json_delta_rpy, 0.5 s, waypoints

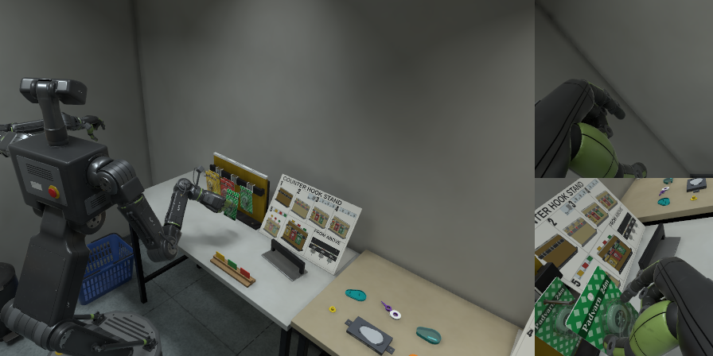R 478 -398 941, 78 -24 -57, -30 -95 0, 27, tips 15 17 124, 15 75 125, 6 44 63, -10 43 56, -22 42 50. L 474 328 1123, 50 7 -86, -86 -12 -50, 38, tips 15 -10 124, 15 -83 126, 6 -44 74, -10 -41 66, -21 -39 59. Base. Camera -744 -1088 1829, 81 34 -47, 41 -91 5

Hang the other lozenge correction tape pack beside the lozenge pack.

{"right": {"position": {"x": 11.5, "y": -3.9, "z": -2.7}, "rotation": {"roll": 0.6, "pitch": -0.2, "yaw": 1.0}, "grip": 0.13, "thumb": {"thumb_x": 0.7, "thumb_y": 13.0, "thumb_z": -2.0}, "index": {"index_x": 1.3, "index_y": -13.1, "index_z": -2.1}, "middle": {"middle_x": 0.0, "middle_y": 0.1, "middle_z": 0.0}, "ring": {"ring_x": 0.2, "ring_y": -0.6, "ring_z": 0.3}, "little": {"little_x": 0.7, "little_y": -0.8, "little_z": 0.5}}, "left": {"position": {"x": -0.2, "y": 0.1, "z": 0.1}, "thumb": {"thumb_x": -0.1, "thumb_y": -0.1, "thumb_z": 0.0}, "index": {"index_x": 0.0, "index_y": 0.1, "index_z": 0.0}, "middle": {"middle_x": 0.0, "middle_y": -0.1, "middle_z": -0.2}, "ring": {"ring_x": 0.0, "ring_y": -0.1, "ring_z": -0.3}, "little": {"little_x": 0.6, "little_y": 0.0, "little_z": -0.8}}, "base": {"forward": 0.0, "left": -0.1, "turn_left": 0.0}}
